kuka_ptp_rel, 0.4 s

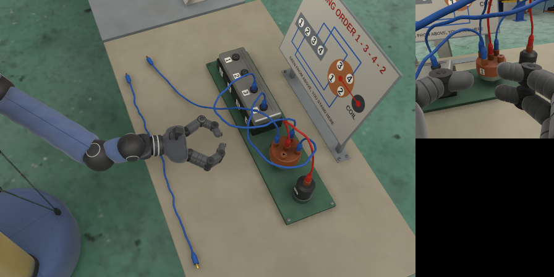R joints 17 -4 120 109 -42 -23 93, 65 -934 174, 21 -96 -18, -97 -19 -12, 26, tips 0 -25 158, 15 23 160, -15 24 160. Torso joints 930. Base. Camera -581 -920 1251, 52 2 -85, 3 -100 -1

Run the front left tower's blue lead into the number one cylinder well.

PTP_REL {A1 13.07, A2 -4.56, A3 -2.82, A4 10.06, A5 16.52, A6 -16.40, A7 -7.13}
GRIP(25.6)
SET_middle({middle_x 0.0, middle_y -1.6, middle_z 0.0})
